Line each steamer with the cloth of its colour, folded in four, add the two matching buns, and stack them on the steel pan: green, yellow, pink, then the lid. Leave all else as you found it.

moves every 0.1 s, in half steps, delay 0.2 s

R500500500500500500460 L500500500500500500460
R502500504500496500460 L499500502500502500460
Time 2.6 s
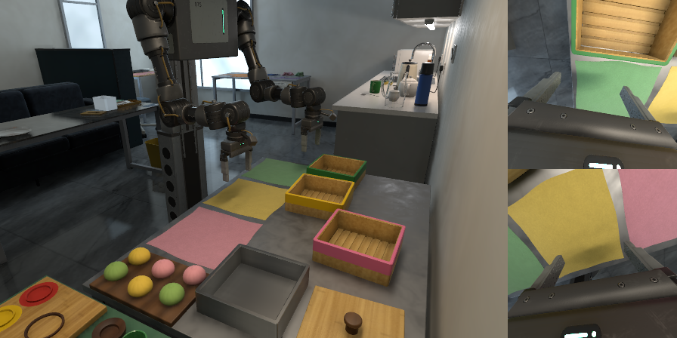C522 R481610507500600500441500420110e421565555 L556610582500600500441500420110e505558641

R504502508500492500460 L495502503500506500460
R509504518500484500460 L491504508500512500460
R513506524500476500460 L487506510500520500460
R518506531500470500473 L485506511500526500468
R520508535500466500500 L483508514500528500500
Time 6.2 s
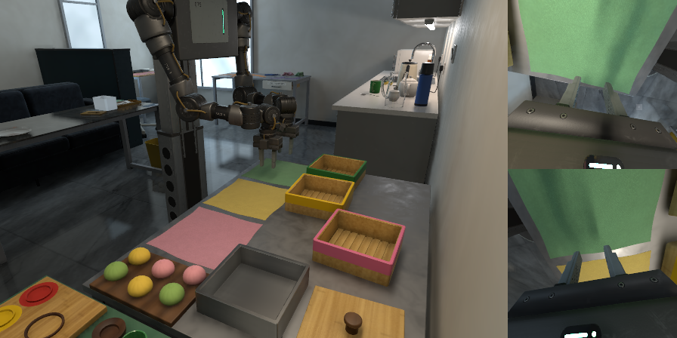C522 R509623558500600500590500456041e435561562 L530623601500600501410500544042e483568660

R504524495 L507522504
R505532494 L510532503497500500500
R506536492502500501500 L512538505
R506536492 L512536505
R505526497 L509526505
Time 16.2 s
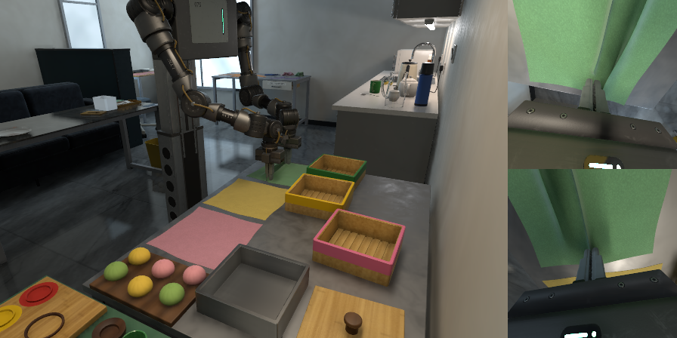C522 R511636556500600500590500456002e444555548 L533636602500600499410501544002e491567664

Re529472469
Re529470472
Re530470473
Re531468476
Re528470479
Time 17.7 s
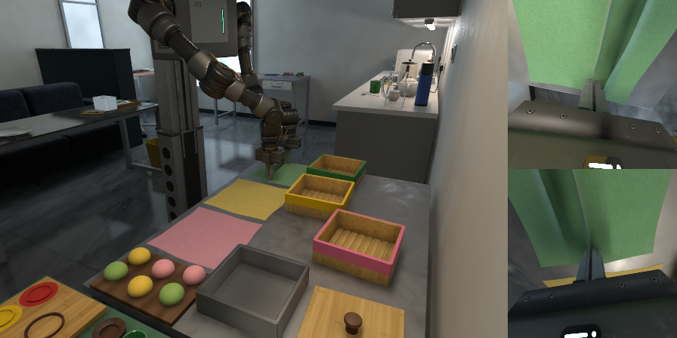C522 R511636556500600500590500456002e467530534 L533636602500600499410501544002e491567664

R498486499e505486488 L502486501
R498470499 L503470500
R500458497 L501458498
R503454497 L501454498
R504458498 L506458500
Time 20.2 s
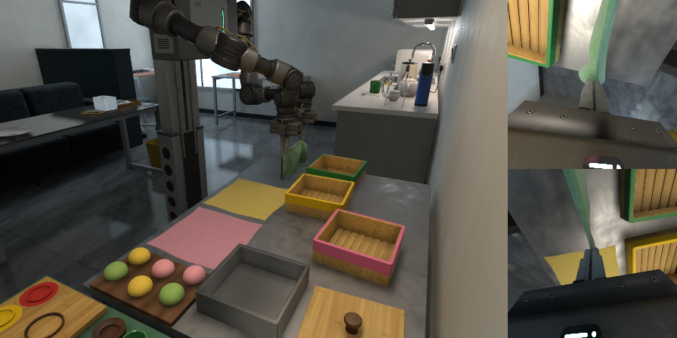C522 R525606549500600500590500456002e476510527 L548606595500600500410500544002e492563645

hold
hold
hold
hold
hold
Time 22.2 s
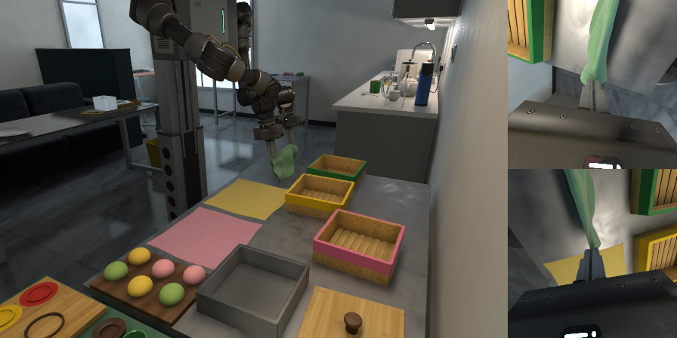C522 R512614554522597490587475457002e465518516 L535613600523597490413525542002e489568672

R468522512492500485500 L470524514492500485500
R472522511493500484500 L471524512492502485500
R474524512493500484500 L471524512492502485500
R474524512492500485500 L474524512492500488500
R474524512492500485500 L476524513492500488500
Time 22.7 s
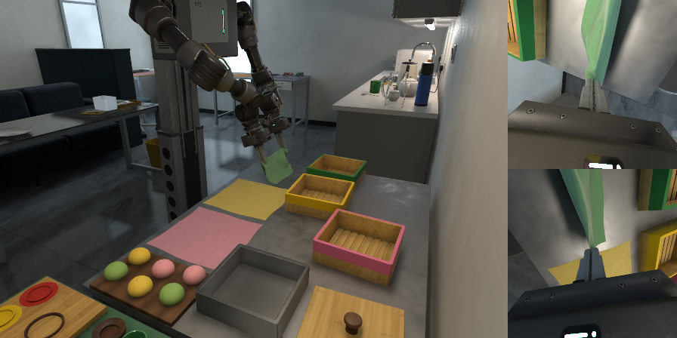C522 R505619557535592483583462459002e458525515 L527619603535592483417539541002e516559688

R474522512492500485500 L473524514493500486500
R474522512492500485500 L474526515493500486500
R474524512493500484500 L474526515493500486500
R473526514493500484500 L474526515493500486500
R473524514493500484500 L474526518495500485500
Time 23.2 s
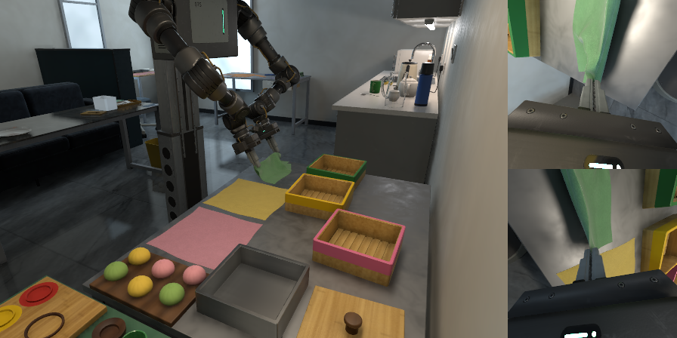C522 R498625561547585477576448462002e456530518 L520625606547585477423552537002e540545672

R473524514492500485500 L474524518495500485500
R477520512493500486500 L480520514495500488500
R482512509497500492500 L487514510495500490500
R490506505497500495500 L490508505498500493500
R496504502498500499500
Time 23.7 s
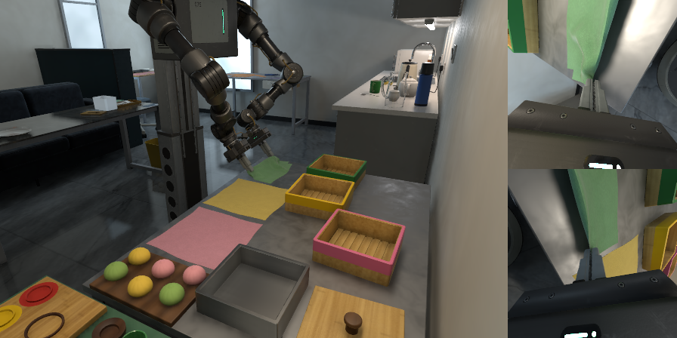C522 R491631564557577472569436466002e461532526 L514631610557577471431564533002e539542651

R500502500 L497502503
hold
hold
hold
hold
R500500500500500500520 L500500500500500500520
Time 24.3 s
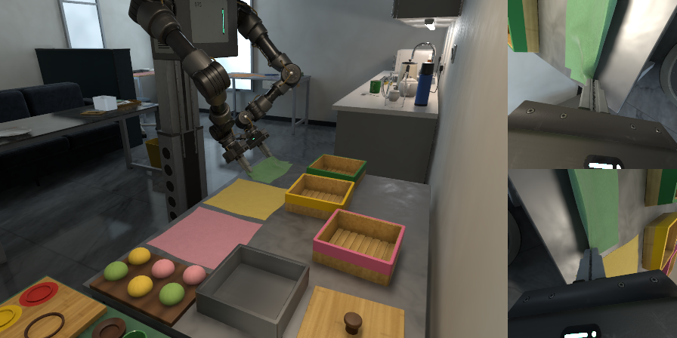C522 R491631564558577472569436466002e461532527 L514631610558577472431564534002e538542650

hold
hold
hold
hold
hold
hold
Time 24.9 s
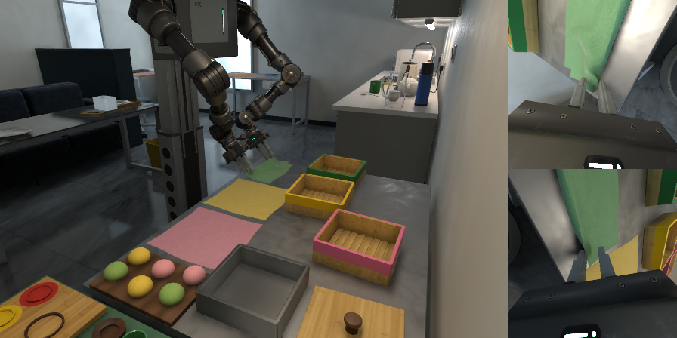C522 R491631564558577472569436466022e461532527 L514632610558577472431564534022e538542650

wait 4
R495496503 L496496502
R490492505 L490490505
R484484510 L484482507
R480478512 L479478509
R479474509 L479474509502500501500
R482472506502500504500 L482472509502500504500e512494513
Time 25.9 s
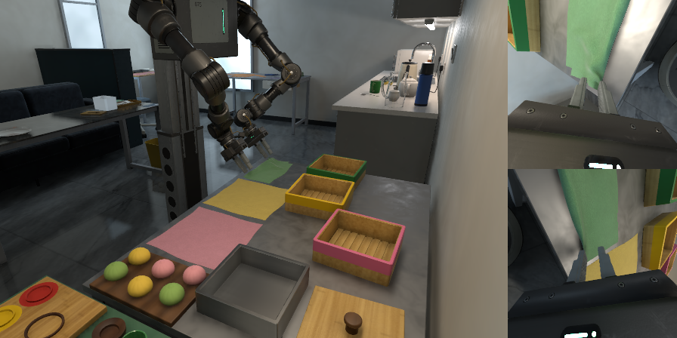C522 R488628566558577472569436466022e460532525 L511628611558577472431564534022e538541647

R486472504507500514500 L486470507507500514500e520500554
R486472504512500520500 L489470507512500520500e519510592
R487472500510500522500 L489472507512500523500
R487470497510500519500e390554478 L490472505509500521500
R491474495508500515500e411550500 L495476503507500516500
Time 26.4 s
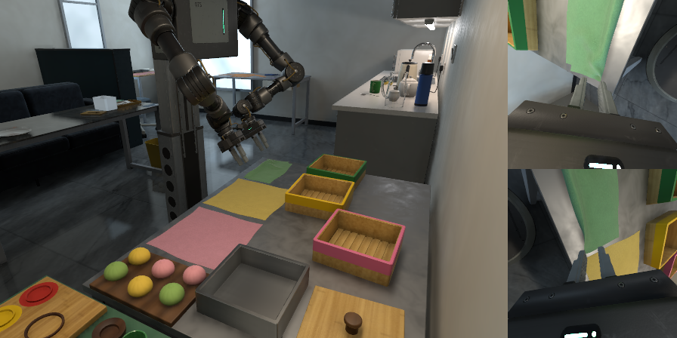C522 R484621567547585477576448462022e443538514 L507621613547585478423552538022e541543664

R497482495505500510500 L499484502504500511500
R498492496502500507500
R500498497 L503498497
L501500496500500500500
L498500499
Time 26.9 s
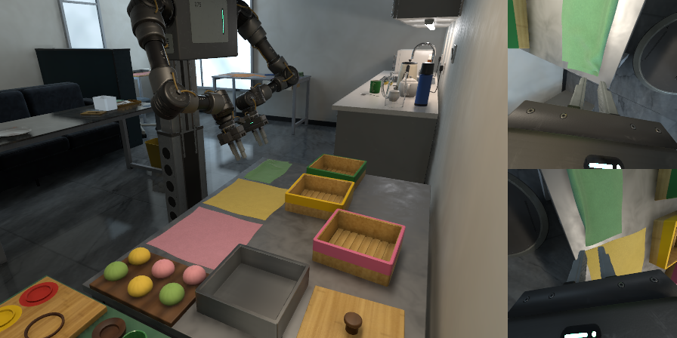C522 R482617565539590481581457460022e427547516 L506617614539590481419544539022e536547679

hold
hold
hold
L504502493502500504485
L507506485504502508500
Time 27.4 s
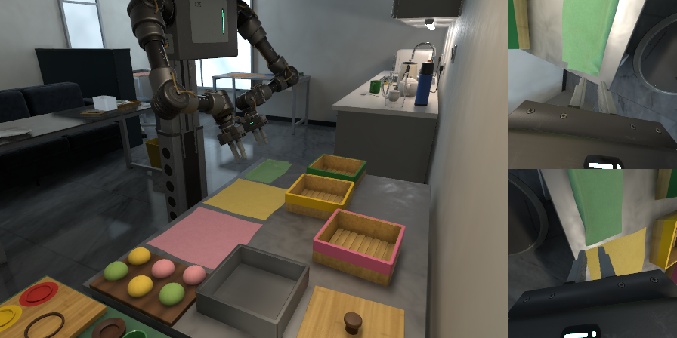C522 R482617565539590481581457460022e427547516 L506617613539590481419543540022e536548679

L511512483505502512500
L517516480508500515500
L522520480509500518500
L527526481510500519500
L527532484512500520500
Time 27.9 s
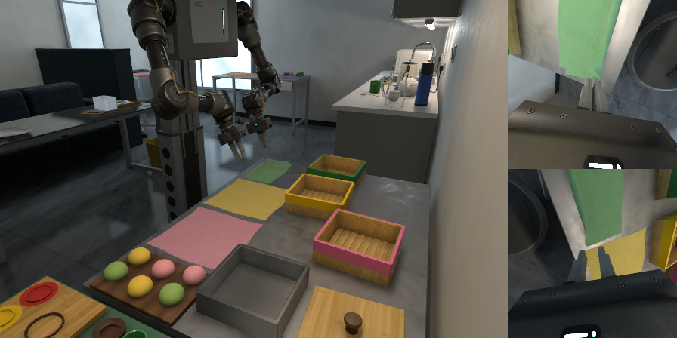C522 R482617566539590481581457460022e427547516 L510620609527595486415530542004e508562692

L524538484513500522500
L520540486512500523500
L516542490510500522500
L511540493509500518500
L507528495507500511500
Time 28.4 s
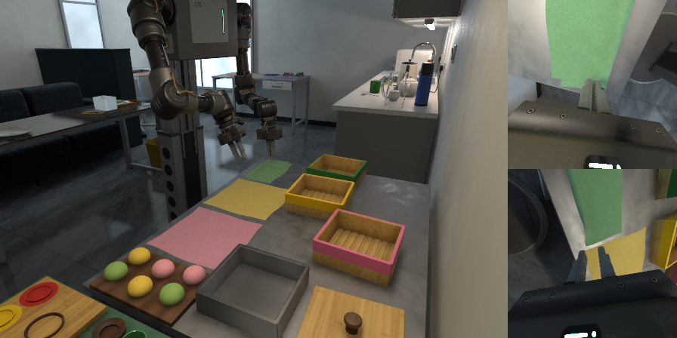C522 R482617565539590481581457460022e427547516 L516630605506600496411507544004e479569677

L505518497505500507500
hold
L500502500
hold
hold
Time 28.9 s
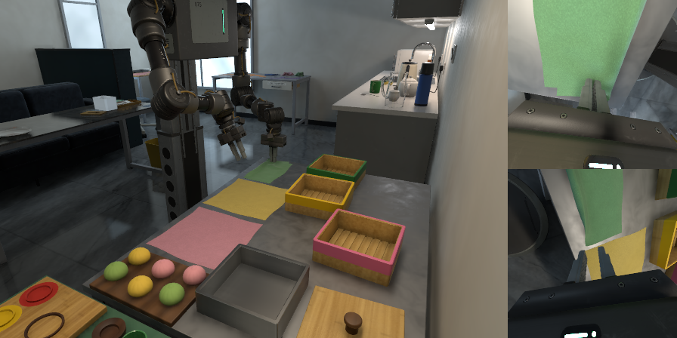C522 R482617565539590481581457460022e427547516 L517635604500600500410500545004e479569671

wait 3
L500502500
hold
L500502500
L500502500
hold
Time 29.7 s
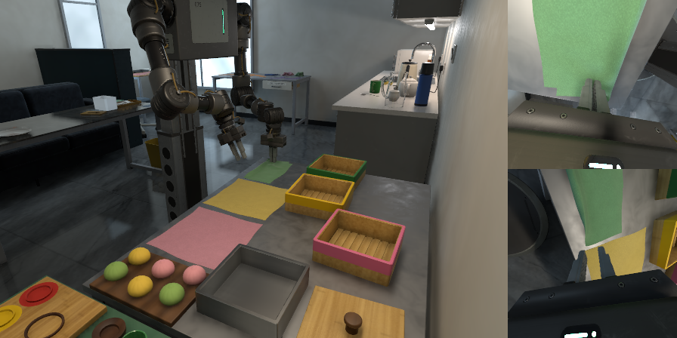C522 R482617565539590481581457460022e427547516 L517635604500600500410500545004e479569671

L500502500
L499502502
L496502505
L493502505
L492502506
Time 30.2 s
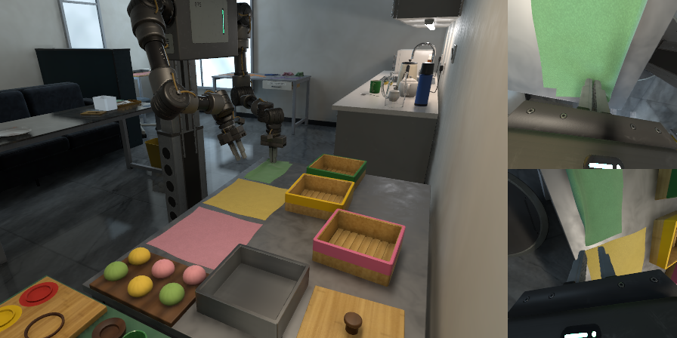C522 R482617565539590481581457460022e427547516 L516636605500600500410500545004e479569671

L492502506
L492502506500500500497
L492502506
L494502508
L494502508500500500509
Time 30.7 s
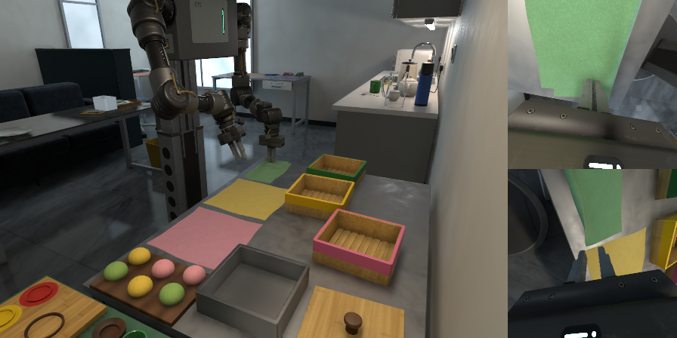C522 R482617565539590481581457460022e427547516 L514636606500600500411500545004e477569673

L494502508
L495502506
L496502505
hold
hold
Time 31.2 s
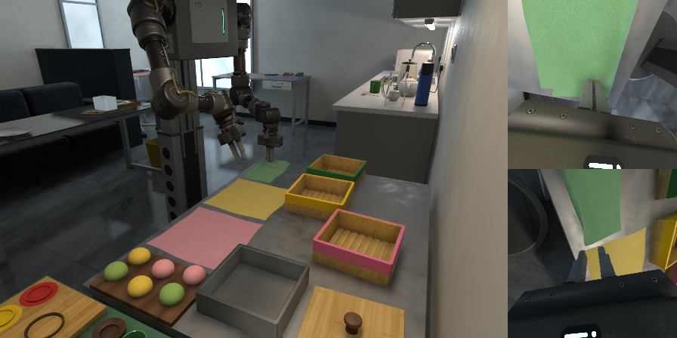C522 R482617565539590481581457460022e427547516 L513636607500600500411500545002e477569675

R504498498499496502500 L499498502
R510498498499490504500 L497492503
R518498494499482510500 L496482502
R524498494498476514500 L496474502
R526498494496472517500 L496470502
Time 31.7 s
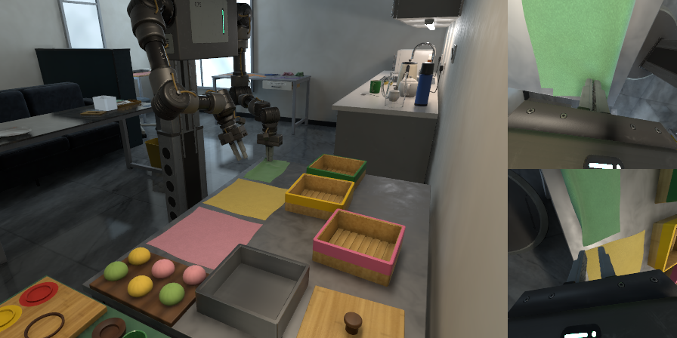C522 R484617565537591483585459467022e428548517 L512634608500600500410500545003e476569676

R528498492496470517500 L496472502
R526498494497470519500 L496476499
R524498497497470519500e556476505 L494482498499498502500
R523498501497472516500e558466500 L495488496497490500500
R523500501498474512500e556460493 L497492495494482498500
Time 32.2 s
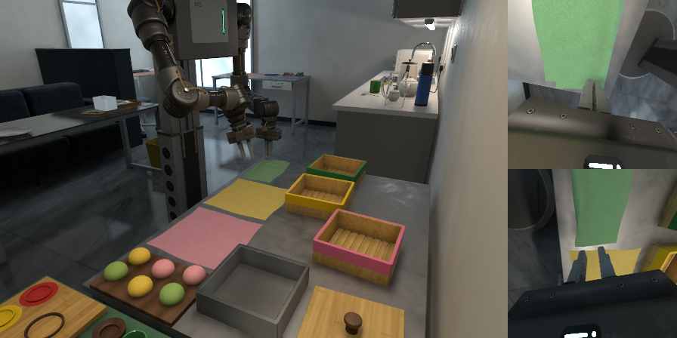C522 R491616563526596489596473493022e438545520 L511627608500600499410500544003e474569677

R521500503498474509500e546462492 L497496495493474496500
R520500504498474506500e534472494 L495498493490468497500
R520500507499474504500 L496496489488466495500
R519502506500476506500 L496496489488468495500
R522502505500476506500 L496496489490468497500
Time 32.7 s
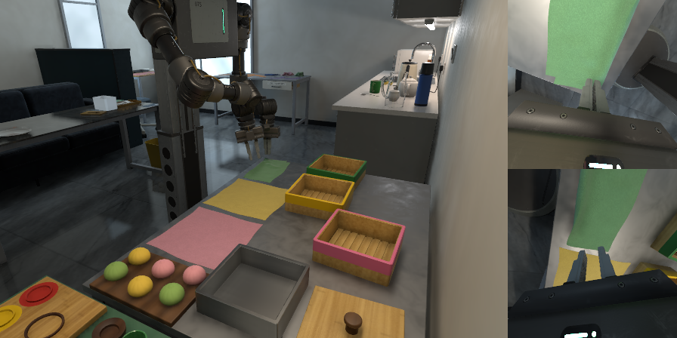C522 R497616564521598492597481517022e449537519 L510626606504600492402506521003e474568680

R523502507500474506500 L495498490488466498500
R520502507499474504500 L496498489488466495500
R520502507499476504500 L495498488488468495500
R521504510499476507500 L495498488488468495500
R521504510499476507500 L493498486490466497500
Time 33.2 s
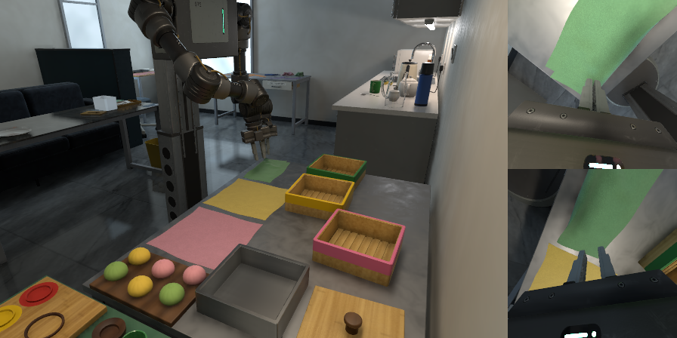C522 R503617566517598496591486539022e455534521 L509625603511598485401510490003e477568684

R521504510499476504500 L493498486490466497500
R521504510499476504500 L495498485488468495500
R519506511500474506500 L492498485488468495500
R519506511500474506500 L492496485490466497500
R521506513499476504500 L490498484490466497500
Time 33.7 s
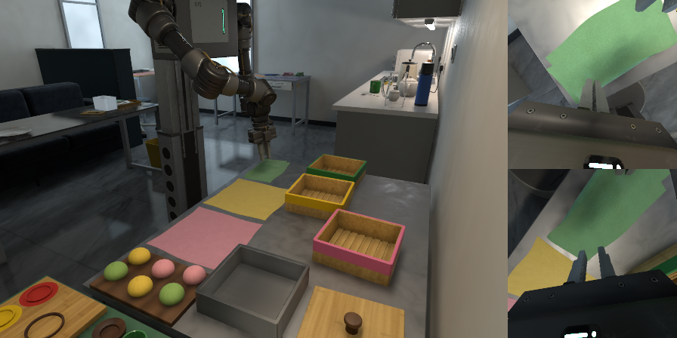C522 R508618569512599499580491559022e461531525 L507625599521596479409511459003e488567685

R520506514499476504500 L491498482490468497500
R518508516499474504500 L491498482490468497500
R518508516499474504500 L489498482487466497500
R518508516499476504500 L489498482488466495500
R518508516499476507500 L489498482490468497500
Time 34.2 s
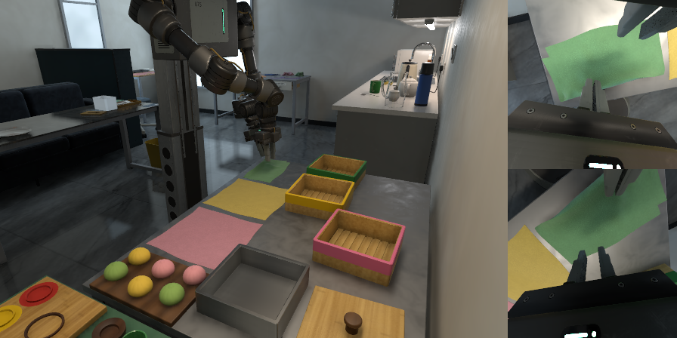C522 R514621573507600500563495578022e468528532 L505624594532592477429507429003e497566677

R519510518499476507500 L490498481490468497500
R517510520499476504500 L490498481490466497500
R514510520499476504500 L487498478490468497500e517490428
R514510517499478504500 L486498480493470496500e562476418
R511508515500484503500 L495500488494478498500e557470436
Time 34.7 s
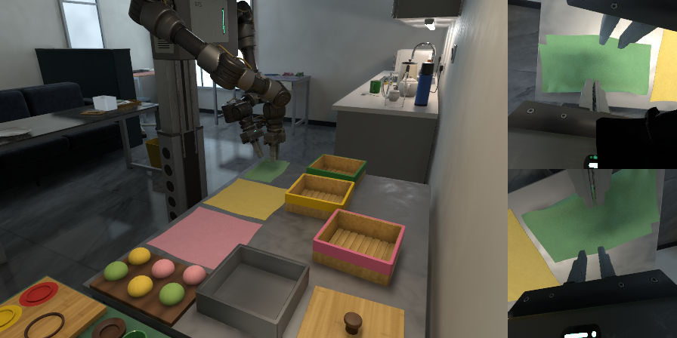C522 R518624578501600500544499590022e474526543 L501624589541589479453501411003e499565662

R509506511500488503500 L502500494497486497500e528482464
hold
L497498500500498500500
L497500500
hold
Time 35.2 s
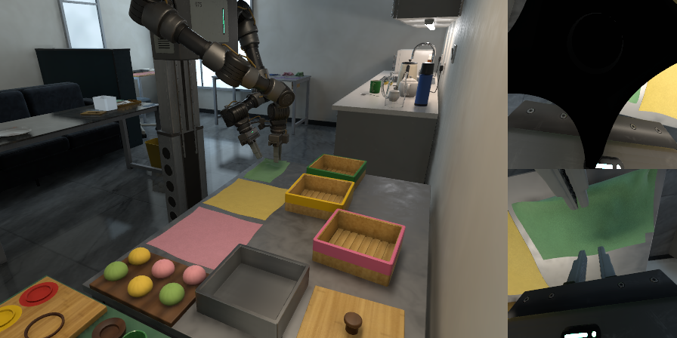C522 R520625580500600500538500593022e477525549 L501624588545588481462500408003e507561652

hold
R500504500500500500524 L502504501500500500540
R500506500 L502506501500500500540e501504511
R499512502 L500512500500500500540e496506517
R499516502 L501516498500500500540
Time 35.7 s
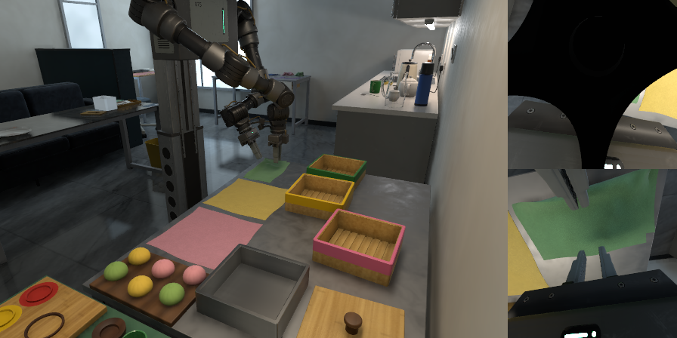C522 R520625580500600501538500593039e476525549 L501624588545588481462500407004e506562653

R500520500 L501520498500500500528
R500522500498500499500 L501520498
R500522500 L500520500
R500520500 L503520500
R497520500 L503520500
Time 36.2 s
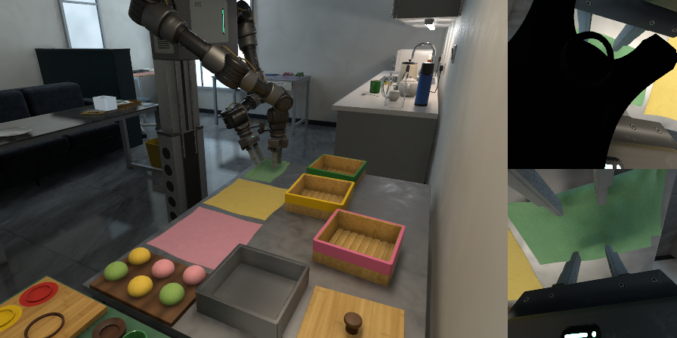C522 R520631580500600500538500593046e476528553 L501629587545588482462500407046e500565659

R499520502 L501518498
R500514500 L500514500
R500508500 L500508500
L500504500
R500502500
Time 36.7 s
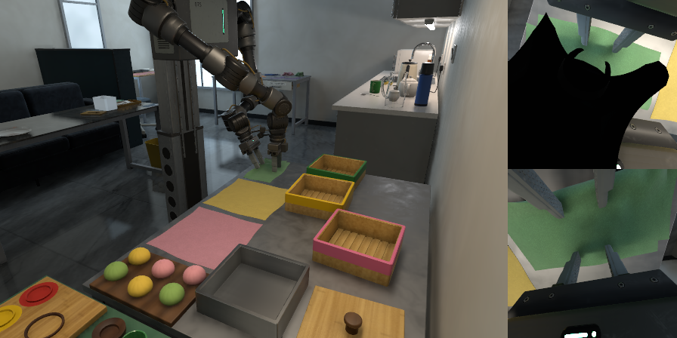C522 R519635580500600500538500593046e475530557 L502634587545588482462500407046e496566662

hold
L500500500502500501500
hold
L498500499500500500500
hold
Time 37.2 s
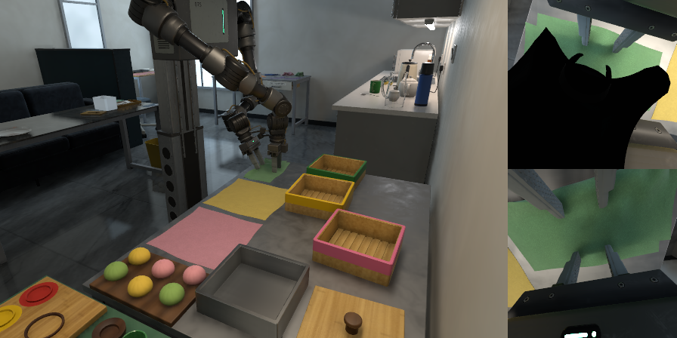C522 R519635580500600500538500593046e475530557 L502634587544588482462500407046e496566662

R500502500 L500500500
R500504500 L500502500
R499506502 L500504500
R500506500 L500506500
R500504500
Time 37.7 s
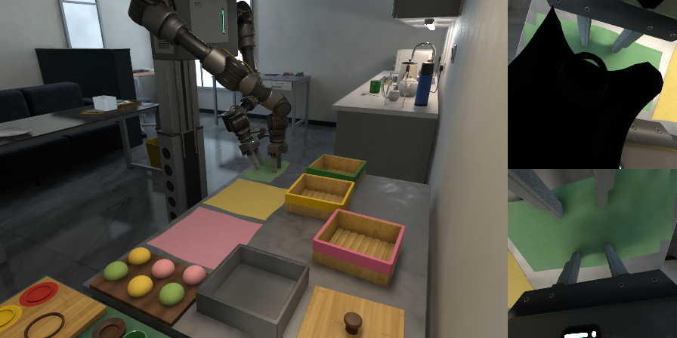C522 R519636580500600500538500593046e475530558 L502634587544588482462500407046e495566662

R500506500 L499504502
L500506500
hold
R500504500
L499504502
hold
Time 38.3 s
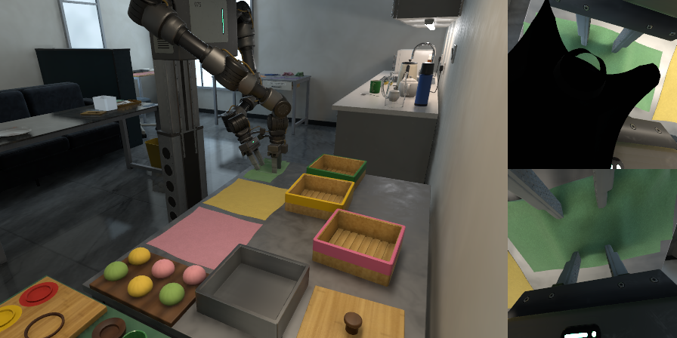C522 R519636580500600500538500593046e475530559 L502635587545587482462500407046e495566662

hold
R500504500500500500490 L499504502502500501490
R500504500500500500490 L502504501502500501490
R500504500500500500490 L500504500500500500490
R498504499500500500490 L500504503500500500490
R498504499500500500490 L500504503502500501490
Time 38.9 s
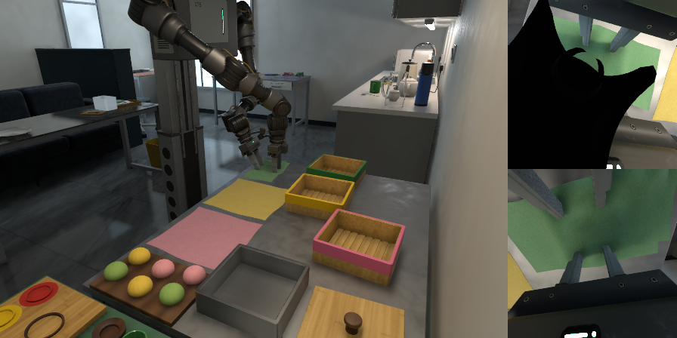C522 R520636580500600500538500593036e475530559 L502635587545588482462500407036e495566662

R498504499500500500490 L500504500502500501490
R498504499500500500490 L500504500500500500490
R500504497500500500492 L499504502500500500491
R500506497500500500492 L499504502502500501491
R500504500500500500495 L500504500502500501495
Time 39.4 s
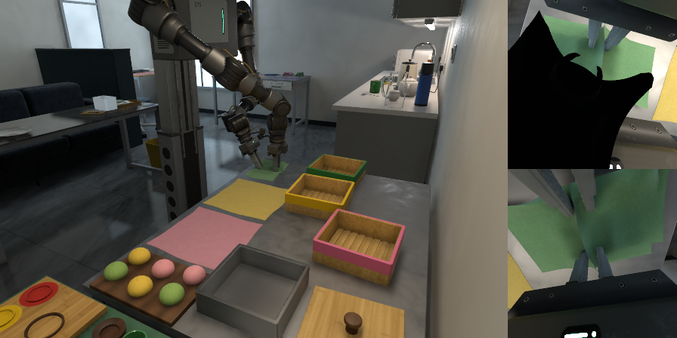C522 R519636580501600500538500593010e475530558 L502635587545587482462500407011e495566662

R500504500500500500495
hold
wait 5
R501506498
hold
R500504500
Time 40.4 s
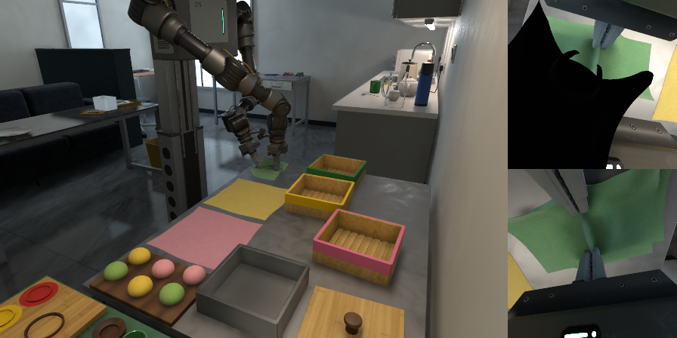C522 R519636580500600500538500593003e475530558 L502635587545588482462500407002e495566661

L502506501
hold
L500504503
hold
R501506498
hold
R498504499
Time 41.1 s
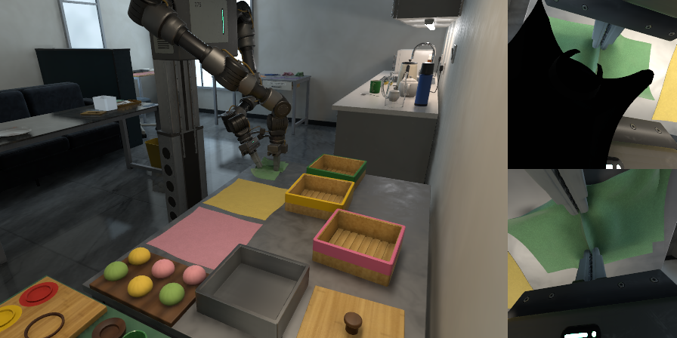C522 R519636580500600500538500593003e475530558 L502635587545588482462500407002e495566662

hold
hold
hold
hold
R501506498
L502506501
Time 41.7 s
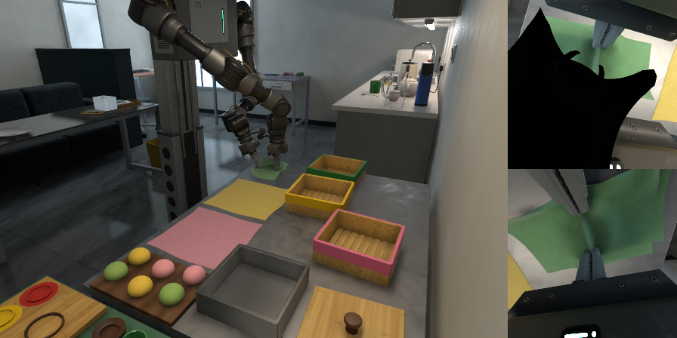C522 R519636580501600500538500593003e475530558 L502635587545588482462500407002e495566662

hold
R500504500
L502504501
hold
hold
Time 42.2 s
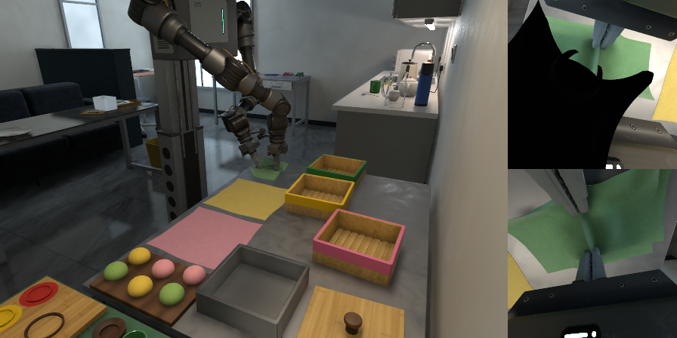C522 R519636580500600500538500593003e475530558 L502635587545588482462500407002e495566662

hold
hold
R500506497
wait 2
R501504498
hold
L500506503
R498506499
L502504501
hold
R501504498
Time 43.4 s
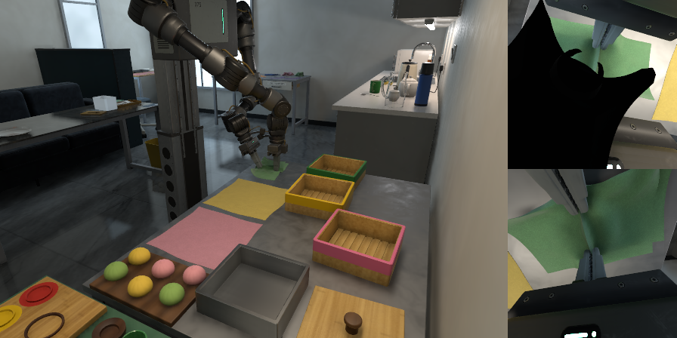C522 R519636580501600500538500593003e475530558 L502635587545588482462500407002e495566662

hold
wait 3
R498506499
hold
L500506503
R500504497
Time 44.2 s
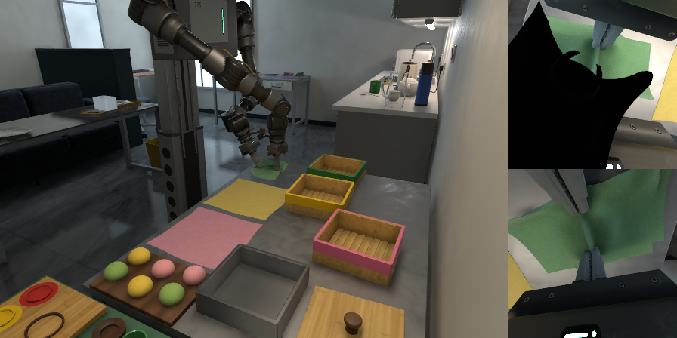C522 R519636580501600500538500593003e475530558 L502635587545588482462500407002e495566662

hold
L502504501
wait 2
R501500498 L502500501
R501492498 L503492503
R503480497 L504482501
R505470497 L504470498
R504466498 L504464495
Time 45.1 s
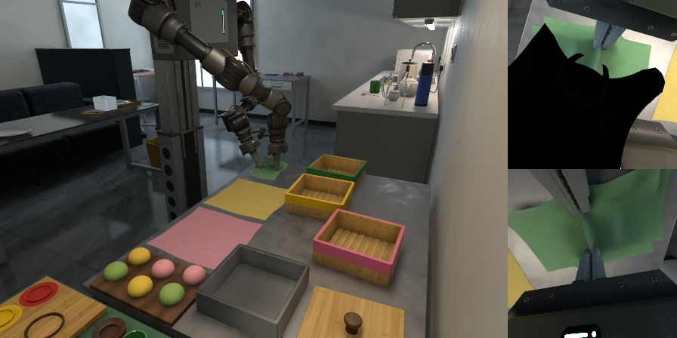C522 R520633580501600500538500593003e475529556 L502632587544588482462500407002e497566661

R504464498 L504464495e546482474
R504464495 L505464497500500500500e558476468
R505462497 L507464498e564470465
R504464498 L504464498e564468465
R505464497 L505462497e560466467
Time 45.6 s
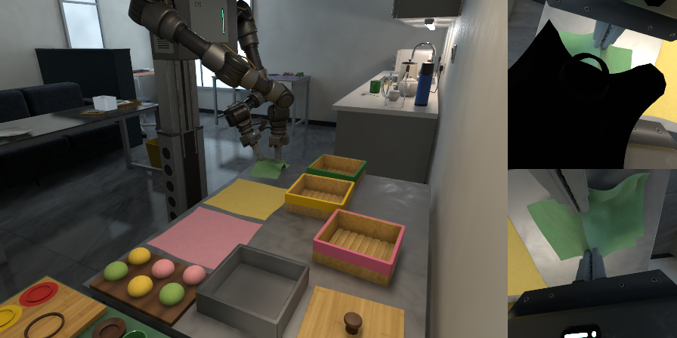C522 R521624579501600500538500593003e477525549 L503623586545588481462500407002e510560654

R505464497 L504464498e552468473
R504462498 L504462498e548470478
R504462498 L504462498e540472481
R504464498 L506464500e534474482
R505464497 L504464498
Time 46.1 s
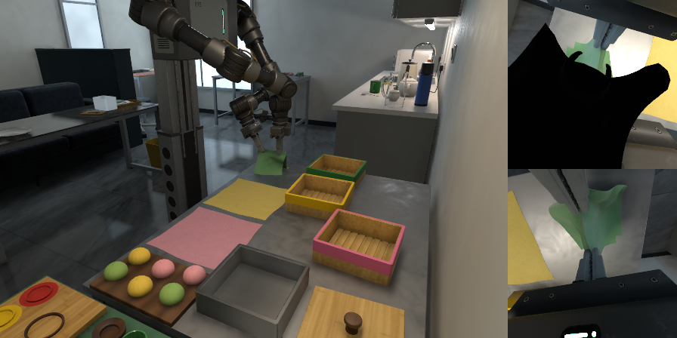C522 R522614578501600500538500593003e478520544 L505613585545588482462500407002e524551646

R505464497 L505464497
R504466498 L505464497
R504468498e509474492 L504466498
R503476500e509474492 L501476498
R503482500e508480496 L501484498
